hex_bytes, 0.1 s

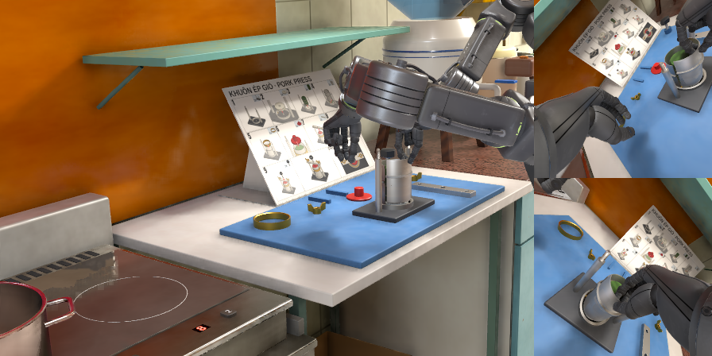R 304 389 1664, -9 99 8, -77 -12 63, 1, tips 13 32 104, 20 45 105, 5 45 105, -9 35 47, -18 35 44. L 153 346 1529, 0 100 0, 43 0 -90, 13, tips 13 -26 105, 20 -52 106, 5 -52 105, -8 -34 55, -18 -33 50. Base. Camera 533, -1 24 97, 100 5 0

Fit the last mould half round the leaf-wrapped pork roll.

7FC7F4833800800800FFF800800800800800800800800800800800800800800800800800800800800800D79800800800800800800800800800800800800800800800800800800
